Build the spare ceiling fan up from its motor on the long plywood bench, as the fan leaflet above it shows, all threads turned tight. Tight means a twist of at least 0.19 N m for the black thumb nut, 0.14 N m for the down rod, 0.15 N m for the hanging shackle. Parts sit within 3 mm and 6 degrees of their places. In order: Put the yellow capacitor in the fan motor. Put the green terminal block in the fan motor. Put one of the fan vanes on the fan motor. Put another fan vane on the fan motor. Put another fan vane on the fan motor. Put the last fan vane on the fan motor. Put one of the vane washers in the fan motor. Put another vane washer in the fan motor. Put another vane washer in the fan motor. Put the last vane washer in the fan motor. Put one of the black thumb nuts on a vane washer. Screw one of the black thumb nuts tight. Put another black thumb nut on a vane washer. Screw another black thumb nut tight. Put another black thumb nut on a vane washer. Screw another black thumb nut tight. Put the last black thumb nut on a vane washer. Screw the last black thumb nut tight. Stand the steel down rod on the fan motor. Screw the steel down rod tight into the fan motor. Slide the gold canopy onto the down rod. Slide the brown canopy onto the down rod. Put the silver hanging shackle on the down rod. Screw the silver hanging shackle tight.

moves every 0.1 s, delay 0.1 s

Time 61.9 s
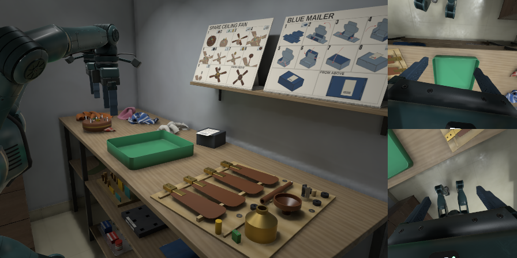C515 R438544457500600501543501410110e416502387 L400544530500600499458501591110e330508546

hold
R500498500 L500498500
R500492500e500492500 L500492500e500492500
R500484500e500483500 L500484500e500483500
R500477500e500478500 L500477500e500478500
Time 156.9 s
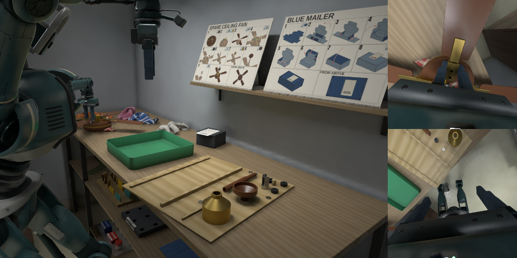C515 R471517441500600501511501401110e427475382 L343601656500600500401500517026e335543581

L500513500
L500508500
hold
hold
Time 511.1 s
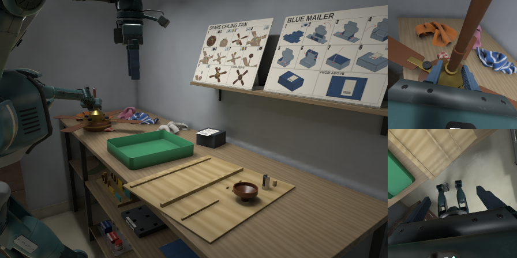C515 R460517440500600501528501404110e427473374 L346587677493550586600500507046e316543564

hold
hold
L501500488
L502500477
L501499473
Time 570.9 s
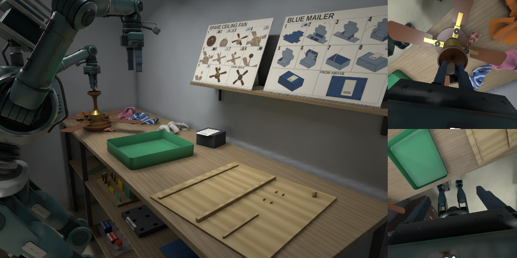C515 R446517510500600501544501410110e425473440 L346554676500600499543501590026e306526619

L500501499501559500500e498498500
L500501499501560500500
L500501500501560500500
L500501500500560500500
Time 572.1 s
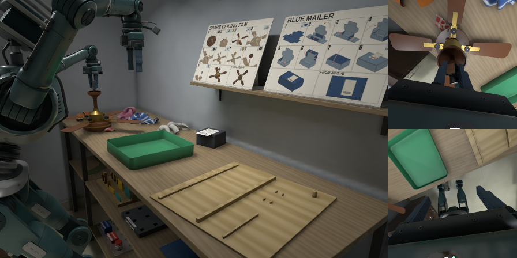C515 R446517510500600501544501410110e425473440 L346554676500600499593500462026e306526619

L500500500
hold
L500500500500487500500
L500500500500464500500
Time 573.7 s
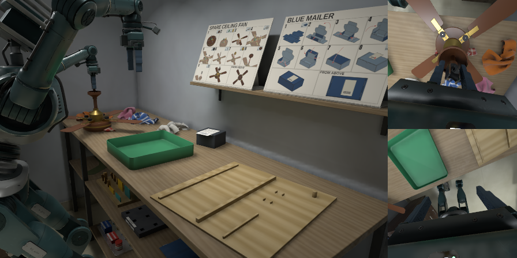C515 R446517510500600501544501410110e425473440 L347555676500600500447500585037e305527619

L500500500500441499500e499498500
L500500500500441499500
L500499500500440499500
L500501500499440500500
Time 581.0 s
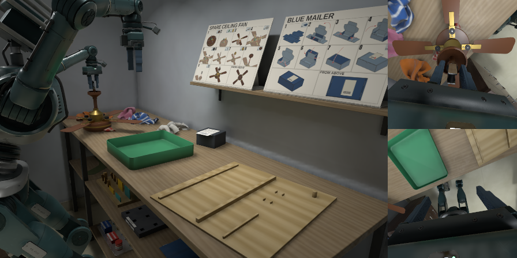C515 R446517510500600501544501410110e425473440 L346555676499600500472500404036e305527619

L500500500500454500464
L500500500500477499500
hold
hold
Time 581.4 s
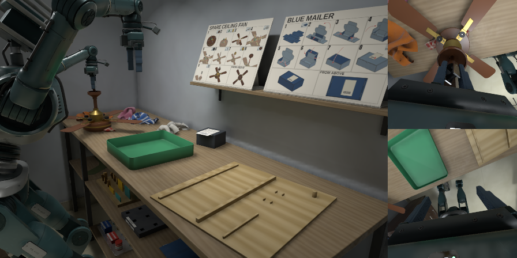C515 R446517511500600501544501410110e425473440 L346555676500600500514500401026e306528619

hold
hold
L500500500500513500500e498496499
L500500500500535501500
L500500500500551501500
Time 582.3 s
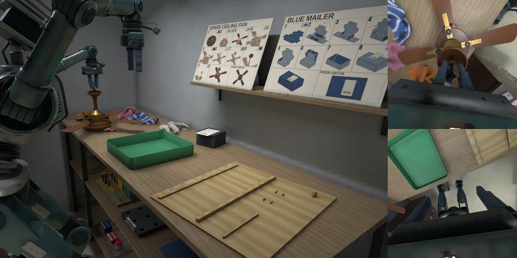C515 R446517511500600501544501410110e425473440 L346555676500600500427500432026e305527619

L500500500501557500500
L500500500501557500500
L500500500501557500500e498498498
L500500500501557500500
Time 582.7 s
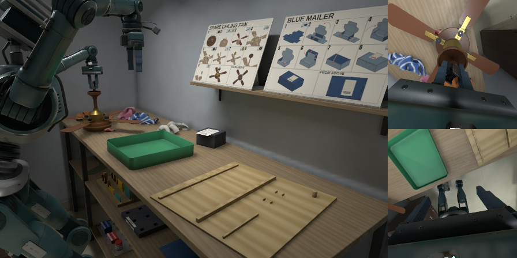C515 R446517510500600501544501410110e425473440 L346555676500600500402500518026e305527619

L500500500501557500500
L501500500501558500500
L501500500500558500500
L500500500500557500500
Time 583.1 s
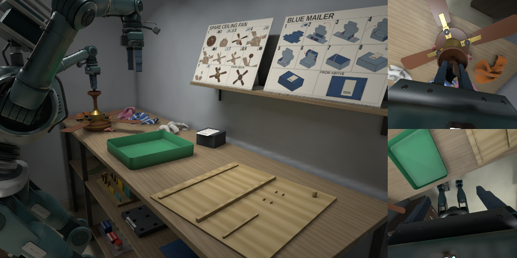C515 R446517510500600501544501410110e425473440 L346555676500600500448500586026e305527619

L500500500500557500500
L500500500500557500500
L500500500500557500500e499497499
L500500499500557500500
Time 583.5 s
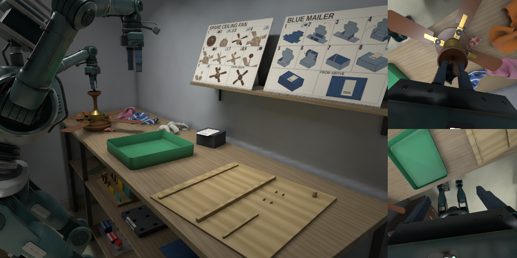C515 R446517511500600501544501410110e425473440 L346555676500600499529501596026e306527619

L501500499500557500500
L500500500500558500500
L500500500500558500500
L500500499500545500500
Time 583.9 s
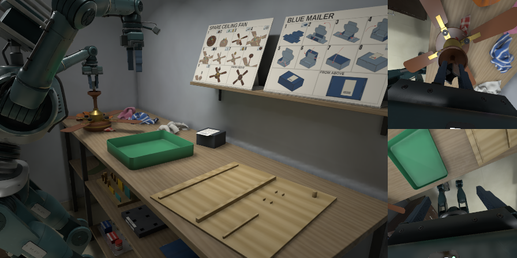C515 R446517511500600501544501410110e425473440 L346555676500600499585501552026e306527619

L500500499500523500500
L500500500
hold
hold
L500500500501510500500
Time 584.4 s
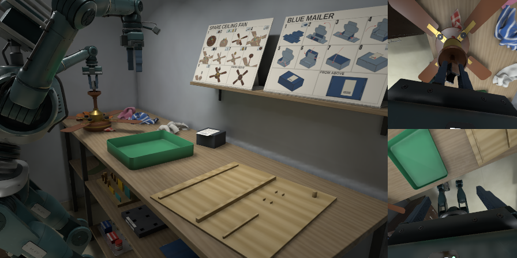C515 R446517510500600501544501410110e425473440 L346555675500600499597501525025e306527619

L500500500501519500500
L500500500500515500500
hold
hold
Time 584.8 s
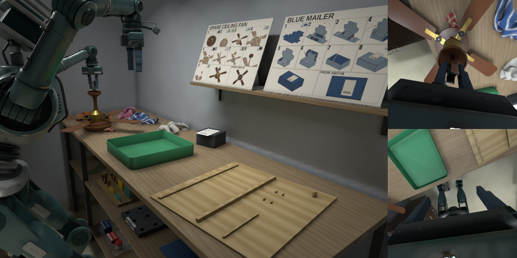C515 R446517510500600501544501410110e425473440 L346555675500600500600500508025e305527619

L500500500500511500500
L500500500500519500500e499497499
L500500500500515500500
hold
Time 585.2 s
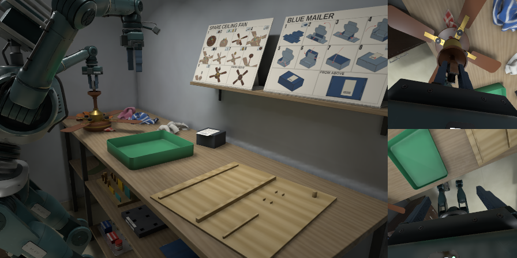C515 R446517510500600501544501410110e425473440 L346555675499600499600500494026e305527619

hold
L500500500500500500511
hold
hold
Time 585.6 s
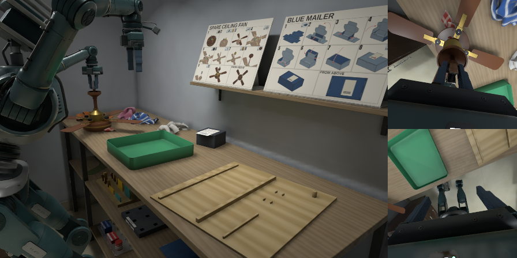C515 R446517510500600501544501410110e425473440 L346555675500600499599500490030e305526619

hold
L500500500500497500500
L500500500500477500500
L500500500500456500500
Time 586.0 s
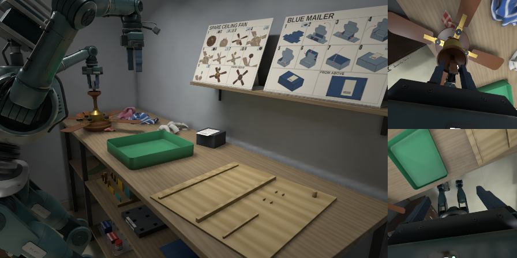C515 R446517510500600501544501410110e425473440 L346555675500600499600500495036e305526619

L500500500500445500500
L500500500500443500500
L500500500500443500500
L500500500500443499500e499498500
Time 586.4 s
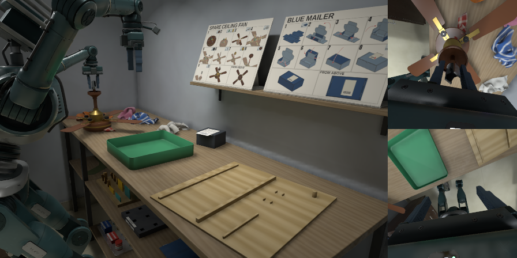C515 R446517510500600501544501410110e425473440 L346555675500600500580500559036e305527619

L500500500500443499500
L500500500500443500500
L500501500499443500500
L500500500500446500464
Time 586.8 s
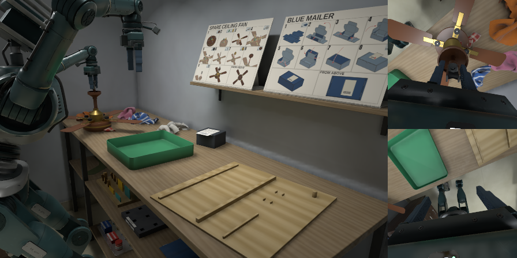C515 R446517510500600501544501410110e425473440 L346555675500600500499500600036e305527619

L500500500500466500500
L500500500500487500500
hold
L500500500500501500500
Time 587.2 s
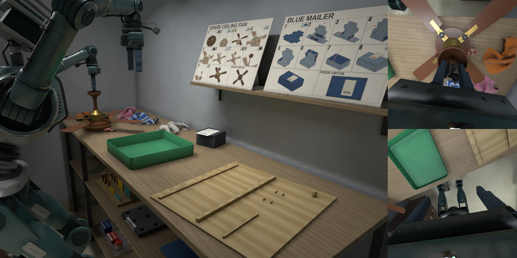C515 R446517511500600501544501410110e425473440 L346555676500600500460500592029e305527619

L500500500500510500500
L500500500500519500500
L500500499500524500500
L500500499500523500500
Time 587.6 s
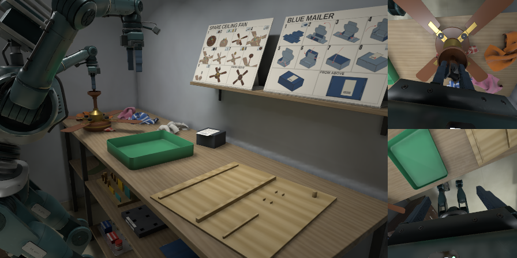C515 R446517510500600501544501410110e425473440 L346555676500600500472500596029e305527619

L501500500500515500500
hold
hold
hold
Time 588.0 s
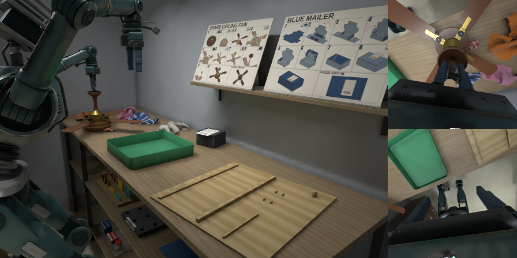C515 R446517510500600501544501410110e425473440 L346555676500600500493500600026e305527619

L501500500500509500500
L501500500500519500500
L501500500500524500500e499497499
L500500499500523500500
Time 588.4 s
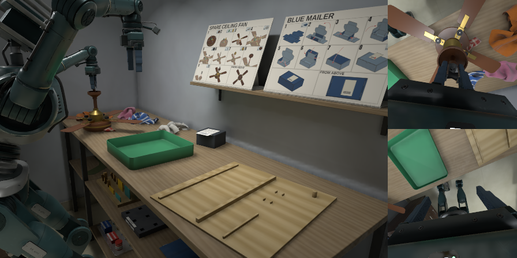C515 R446517510500600501544501410110e425473440 L346555676500600500506500600026e306527619

L500500500500516500500
hold
hold
hold
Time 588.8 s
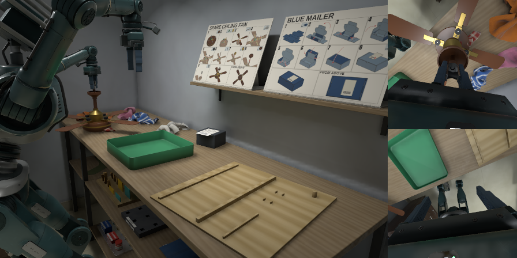C515 R446517510500600501544501410110e425473440 L346555676500600499527501596026e305527619

L500500500500501500511
hold
hold
hold
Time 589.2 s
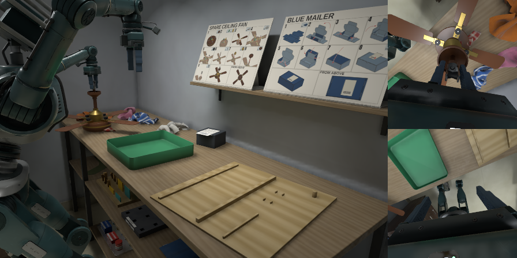C515 R446517510500600501544501410110e425473440 L347555676500600499527501596037e305527619

hold
hold
L500483500
L500467499
L501459495e508472497
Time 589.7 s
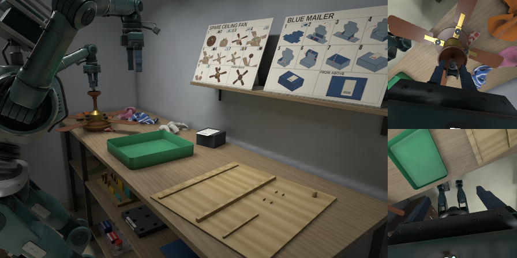C515 R446517511500600501544501410110e425473440 L346548676500600499528500596037e307523619

L499464491e501469493
L497476487501500500500e491479492
L497491488e490493495
hold
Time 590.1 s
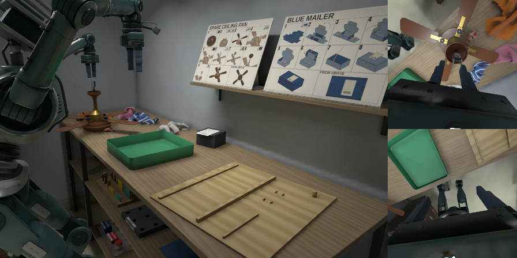C515 R446517510500600501544501410110e425473440 L346538671500600500528500596037e306515617

hold
hold
hold
L512498491500500500524
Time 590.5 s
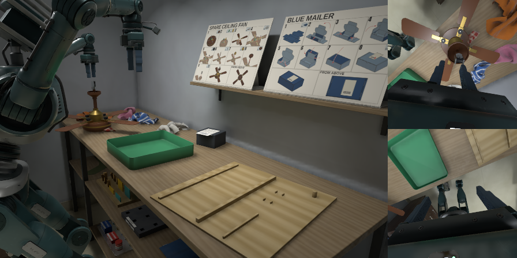C515 R446517510500600501544501410110e425473440 L346538671500600500528500596037e305515616

L524496482
L531494476
L533493474
L535493474e512493502
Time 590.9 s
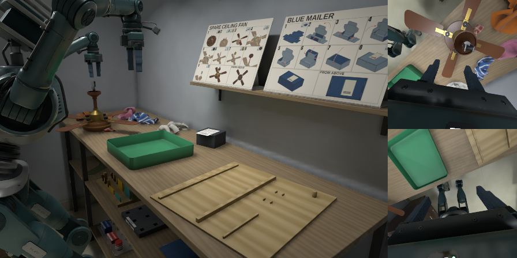C515 R446517510500600501544501410110e425473440 L358536662500600500528500596061e307513617

L534494474e513495503
L530495477e512496502
L524495481e512496502
L514497489
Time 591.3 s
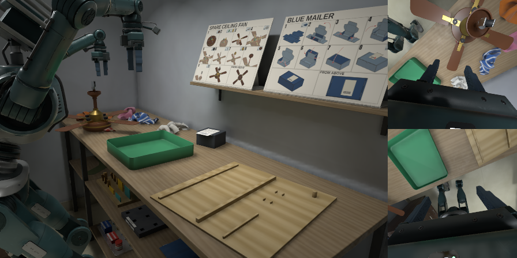C515 R446517510500600501544501410110e425473440 L369534653500600500528500596061e311511617

L505499496
hold
hold
hold
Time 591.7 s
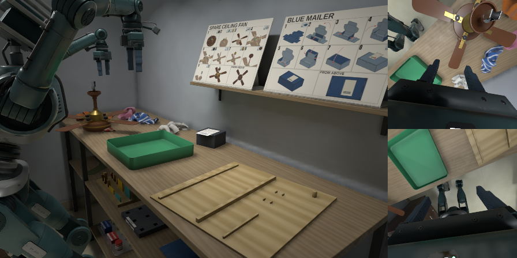C515 R446517511500600501544501410110e425473440 L372533651500600500528500596061e313511617

hold
hold
hold
hold
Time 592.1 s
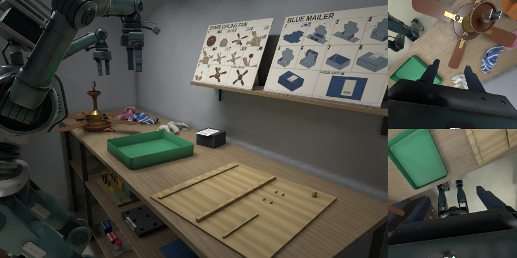C515 R446517510500600501544501410110e425473440 L372533651500600500528500596061e313511617

hold
hold
hold
hold
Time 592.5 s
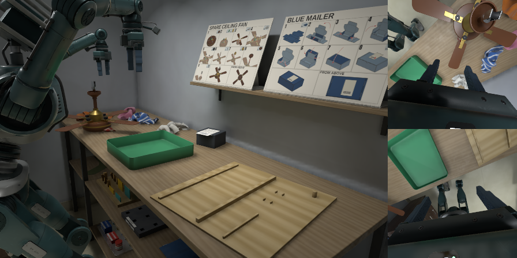C515 R446517510500600501544501410110e425473440 L372533651500600500528500596061e313511617

done
